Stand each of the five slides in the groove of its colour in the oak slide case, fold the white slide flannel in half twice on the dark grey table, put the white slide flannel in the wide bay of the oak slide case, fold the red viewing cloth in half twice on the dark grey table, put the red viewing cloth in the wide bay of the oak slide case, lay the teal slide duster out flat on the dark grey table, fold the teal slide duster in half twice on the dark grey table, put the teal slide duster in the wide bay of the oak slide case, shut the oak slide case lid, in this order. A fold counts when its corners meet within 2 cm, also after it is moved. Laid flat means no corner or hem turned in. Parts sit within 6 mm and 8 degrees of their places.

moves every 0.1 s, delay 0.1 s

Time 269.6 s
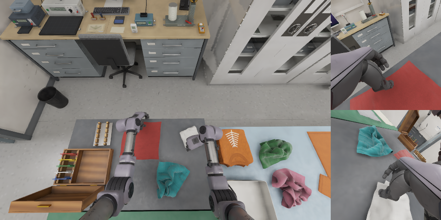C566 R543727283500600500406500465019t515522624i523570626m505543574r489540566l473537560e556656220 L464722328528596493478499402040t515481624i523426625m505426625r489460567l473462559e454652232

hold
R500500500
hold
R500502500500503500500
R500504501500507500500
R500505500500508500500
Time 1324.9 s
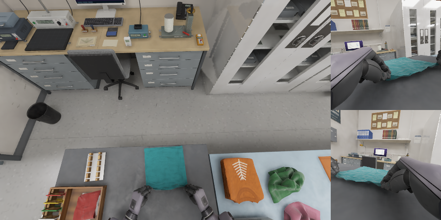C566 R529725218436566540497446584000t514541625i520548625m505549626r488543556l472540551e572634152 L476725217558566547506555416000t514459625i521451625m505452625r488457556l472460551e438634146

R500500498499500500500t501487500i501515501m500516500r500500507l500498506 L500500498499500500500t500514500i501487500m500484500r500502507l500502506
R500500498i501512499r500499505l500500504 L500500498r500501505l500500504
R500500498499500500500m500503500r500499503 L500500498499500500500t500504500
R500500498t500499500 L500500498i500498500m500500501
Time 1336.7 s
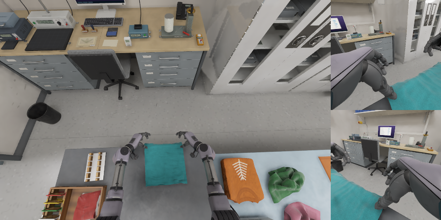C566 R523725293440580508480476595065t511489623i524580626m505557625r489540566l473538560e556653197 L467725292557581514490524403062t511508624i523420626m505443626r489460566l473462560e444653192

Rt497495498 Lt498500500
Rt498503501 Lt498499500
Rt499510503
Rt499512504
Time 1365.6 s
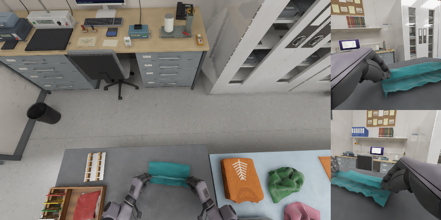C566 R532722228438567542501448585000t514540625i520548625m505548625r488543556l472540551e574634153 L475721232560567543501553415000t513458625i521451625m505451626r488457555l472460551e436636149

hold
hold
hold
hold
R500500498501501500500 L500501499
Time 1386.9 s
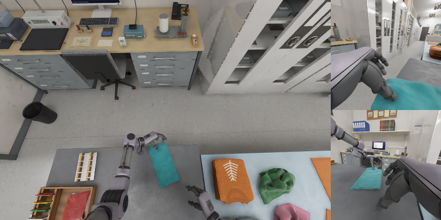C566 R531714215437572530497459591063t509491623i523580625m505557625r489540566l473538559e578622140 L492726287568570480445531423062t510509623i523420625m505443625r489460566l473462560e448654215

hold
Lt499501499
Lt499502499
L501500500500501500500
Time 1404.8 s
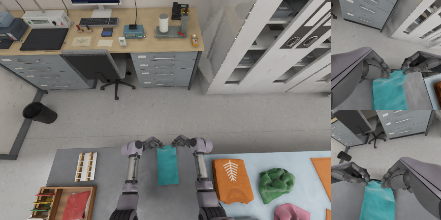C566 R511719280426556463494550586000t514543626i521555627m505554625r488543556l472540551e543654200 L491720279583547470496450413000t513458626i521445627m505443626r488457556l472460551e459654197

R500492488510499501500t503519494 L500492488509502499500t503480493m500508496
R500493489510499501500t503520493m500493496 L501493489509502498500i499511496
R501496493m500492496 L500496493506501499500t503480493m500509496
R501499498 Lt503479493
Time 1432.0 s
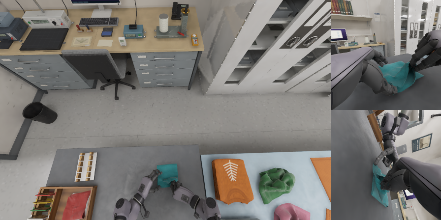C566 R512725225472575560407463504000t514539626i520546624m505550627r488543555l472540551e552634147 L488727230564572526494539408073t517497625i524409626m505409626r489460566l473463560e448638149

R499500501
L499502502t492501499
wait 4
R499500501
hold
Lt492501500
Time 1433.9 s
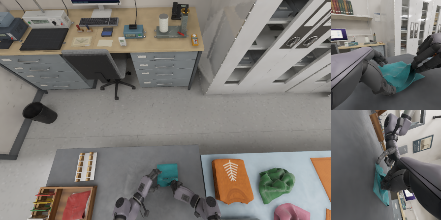C566 R513727225473575561407464502000t514539626i520547624m505550627r488543555l472540551e552635148 L488727231564572526494539408072t515496624i524409626m505409626r489460566l473463560e448638149

R502503500501499499500 Lt492503499
R501502500
hold
hold
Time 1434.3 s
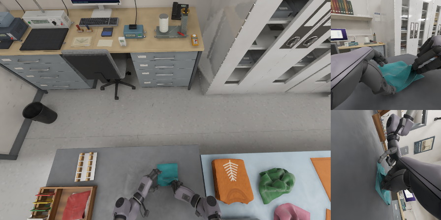C566 R514728226473574561406466500000t514539626i520547624m505550627r488543555l472540551e553635149 L488727231564572526494539408072t515497624i524409626m505409626r489460566l473463560e448638149

hold
R501500500t502514495i500497499m500493496r500500501l500500501
R502500500t501506498i501507502m500501498r500498505l500499504
R502500500t501496498i501512501m500510498r500497507l501497506
R502500500t501492499i501514501m500512499r500499505l500499505 Lt493503500
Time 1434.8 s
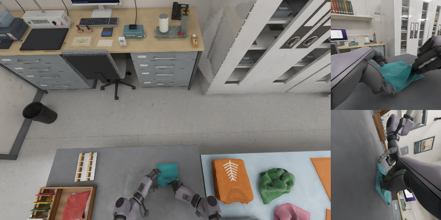C566 R514728226473574561406466500000t514540625i521550626m505552626r488541559l472539553e554635149 L488727231565572526494539408072t515497624i524409626m505409626r489460566l473463560e448638149

R503500500t500490499m500511499r500500506l500499505
R503501500t500494500i501506500m500505500r500500504
R502501498m500501500
R501500497
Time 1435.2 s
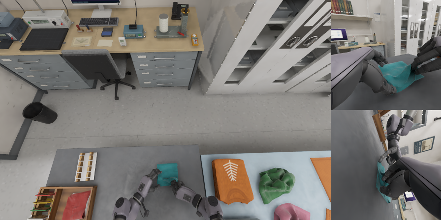C566 R516729225473574561406466500017t515531624i522562626m505563625r489540566l473538559e555635149 L488727231565572526494539408072t515497625i524409626m505409626r489460566l473463560e448638149

R502500495 Lt493504499
R502500496 Lt493504498
R501500498
hold
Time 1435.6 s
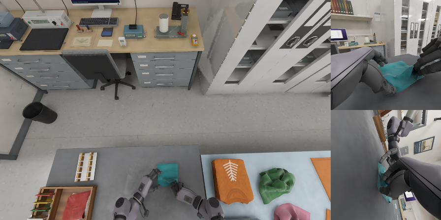C566 R516729224473574561406466500017t515530624i522562626m505563625r489540566l473538559e556635148 L488727231564572526494539408072t515497625i524409626m505409626r489460566l473463560e448638149

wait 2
R500499496
R500499492
R501499491
R501499491 Lt494504499
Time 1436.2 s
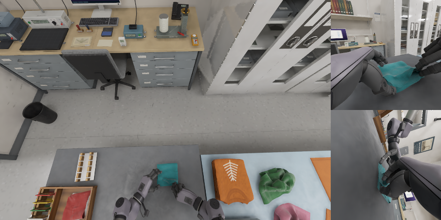C566 R517728222473574561406466500017t515530624i522562626m505563625r489540566l473538559e557634147 L488727231564572526494539408073t515497624i524409626m505409626r489460566l473463560e448638149

R501499491
R500499491
R500497494498502502500
R501496496495504503500
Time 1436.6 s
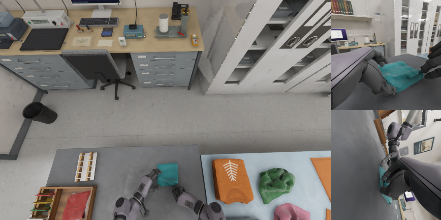C566 R517728218473574561406466500017t515530624i522562626m505563625r489540566l473538559e558632145 L488727231564572526494539408073t515497624i524409626m505409626r489460566l473463560e448638149

R502496497494504504500 L499500501
R502496497493505505500 L499499500
R502495498492506506500 L500498500t495503500
R502494498492506506500 L500497500
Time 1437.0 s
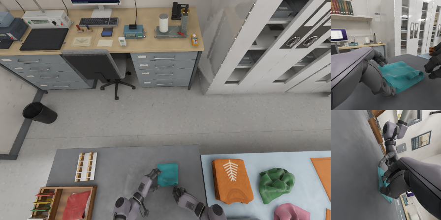C566 R518726216472578557408461509017t515530624i522562626m505563625r489540566l473538559e559630144 L487726231564572527494540408074t513498624i524409626m505409626r489460566l473463560e448638149

R502494498491506506500 L499496499t499502500
R502494498491506506500 L499495498t501500500
R502494499491507507500 L499494498t504498501
R503494500490507507500 L499494498t505497501
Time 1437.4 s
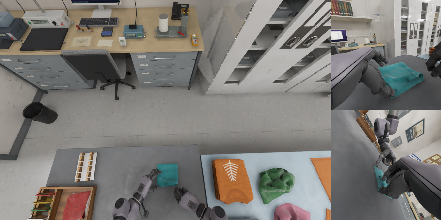C566 R518724215470582549414455523017t515530624i522562626m505563625r489540566l473538559e560628142 L487725231564572527493540409076t510500624i524409626m505409626r489460566l473463560e448637148

R503493501489507507500 L499494497
R503493501490507507500 L499495497
R504493502490508507500 L499495498
R505492504489508508500 L499495498
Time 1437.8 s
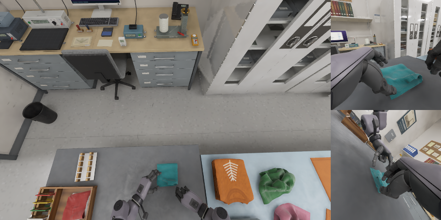C566 R519721215466585539422451539017t515530624i522562626m505563625r489540566l473538559e562627141 L487722230564572527493540409073t515498625i524409626m505409626r489460566l473463560e448635146

R504492504489508508500
R504493504489508508500 L500499500
R504493505489508507500
R503494505489507507500
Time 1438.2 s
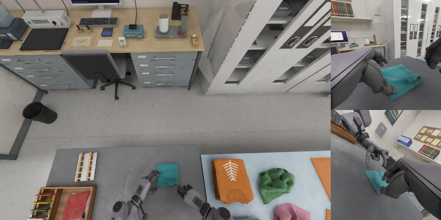C566 R521718216460587529434450556017t515530624i522562626m505563625r489540566l473538559e564625140 L486721229564572527493540409073t515498625i524409626m505409626r489460566l473463560e448634144

R502495505489508508500 L500500500
R503496505490508507500
R502496506490507507500
R502497506490507507500
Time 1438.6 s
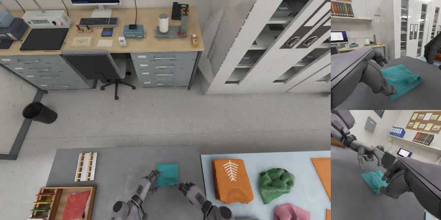C566 R522715218454586521445454570017t515530624i522562626m505563625r489540566l473538559e565625140 L487721229564572527493540409073t515498625i524409626m505409626r489460566l473463560e448634144

R502497507490507507500
R502498507491507506500
R501498507491506506500
R501498507491506506500
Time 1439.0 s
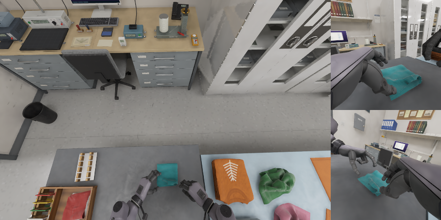C566 R523714220446583512459461582017t515530624i522562626m505563625r489540566l473538559e566626140 L487721229564572527493540409073t515498625i524409626m505409626r489460566l473463560e448634144

R501499507492506505500
R500499507493505505500
R500499506494504504500
R501499505495504504500
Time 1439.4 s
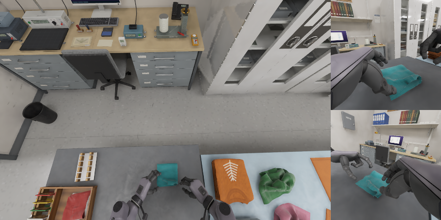C566 R523713223440580507469469590017t515530624i522562626m505563625r489540566l473538559e565627141 L487721229564572527493540409073t515498625i524409626m505409626r489460566l473463560e448634144

R500500503497503502500
hold
hold
hold
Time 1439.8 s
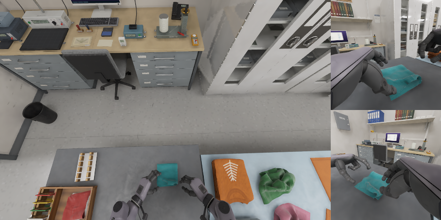C566 R523713225437578506474472593017t515530624i522562626m505563625r489540566l473538559e564628142 L486721229564572527493540409073t515498625i524409626m505409626r489460566l473463560e448635144

hold
hold
hold
R501500499
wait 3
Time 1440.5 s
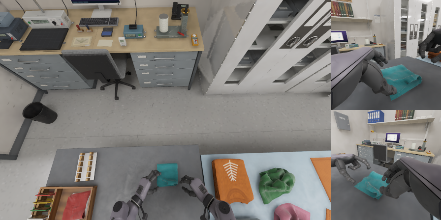C566 R523713224437578506474472592017t515530624i522562626m505563625r489540566l473538559e565628142 L487721229564572527493540409073t515498625i524409626m505409626r489460566l473463560e448635144

R498501507500500501500t500499500i500502499m500502500 L500501500
R496502514t500495500i501506499m500505500 L500502500
R495502519501500502500t500492500i501509500m500508500 L499502501
R495503520501500502500t500490500i501510500m500510500 L499502501
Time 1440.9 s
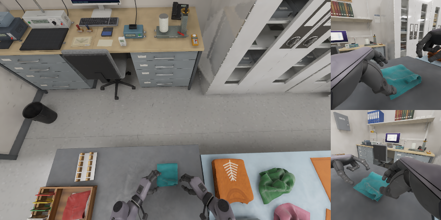C566 R522713227437577506474472592021t515529624i522565625m505565625r489540566l473538559e564629144 L487721229564572527493540409073t515498625i524409626m505409626r489460566l473463560e448635145

R495505522501500502500t500489500i501510500m500511500 L500502501
R493505524501500502500t500489500i501511500m500511500 L500502501
R492506525501500503500t500489500i501511500m500511500 L499502501
R492507524501500503500t500489500i501511500m500510500 L499502500
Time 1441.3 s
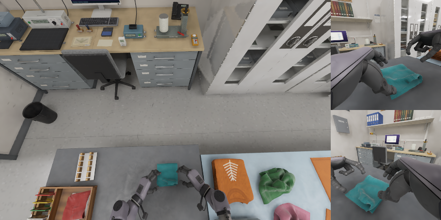C566 R520715237434575507475470592048t515516624i523578625m505579625r489540566l473538559e561636150 L486722230564572527493540409073t515498625i524409626m505409626r489460566l473463560e448635145

R493508523501500502500t500490500i501509500m500509500 L499502500
R493509522501500502500t500494500 L500502501
R493510520501500502500 L500502501
R493511518500500502500 L500502501
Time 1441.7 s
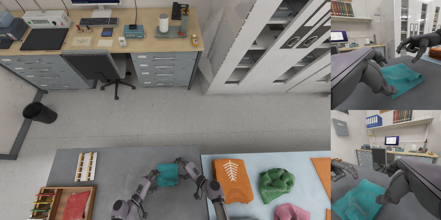C566 R516718247431572508476467591072t515504624i524590625m505590625r489540566l473538559e559642159 L486723230564572527493540409073t515498625i524409626m505409626r489460566l473463560e447636146

R493510516500500502500 L499504501
R495509513 L499505501
R498507507 L500505500
R499506503 L501505499
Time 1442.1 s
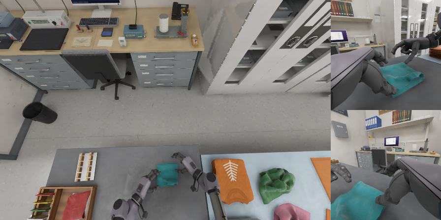C566 R513722253429570508477466591073t515503624i525591625m505591625r489540566l473538559e557647167 L486724230564572527493540409073t515498625i524409626m505409626r489460566l473463560e447637147

R500505500 L501504500
R500505500
R501505501 L500502500
R500504501500500501500 L500502500
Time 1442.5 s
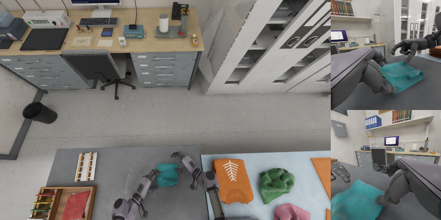C566 R513725255429570508477466591073t515503624i525591625m505591625r489540566l473538559e557648169 L486726230564572527493540409073t515498625i524409626m505409626r489460566l473463560e447638148

R500503501 L500501501
R500501502 L500500502
R500500502 L500500502
R500500502 L501500503
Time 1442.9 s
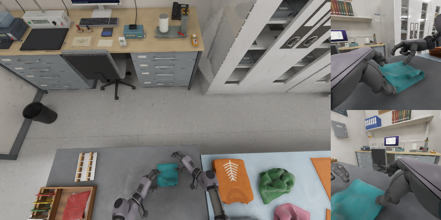C566 R513726255429570508477466591073t515503624i525591625m505591625r489540566l473538559e558648170 L486726231564572527493540409073t515498625i524409626m505409626r489460566l473463560e447638149

R500500502
R500500503 L501500502t500499500
R500500503 L500500502t500499499
R500500503 L500500503
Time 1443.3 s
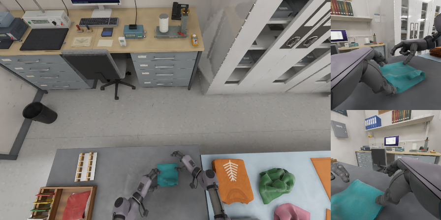C566 R513726256429570508477466591073t515503624i525591625m505591625r489540566l473538559e557648171 L486726232564572527493540409073t515497625i524409626m505409626r489460566l473463560e447638149

L501500502
R500500502 L501500502t500501500
hold
hold
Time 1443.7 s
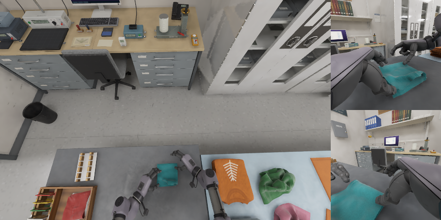C566 R513726257429570508477466591073t515503624i525591625m505591625r489540566l473538559e557649172 L487726233564572527493540409072t515497624i524409626m505409626r489460566l473463560e447639150

hold
hold
R500500499 L500499499
L499498498
R500500498 L499498497
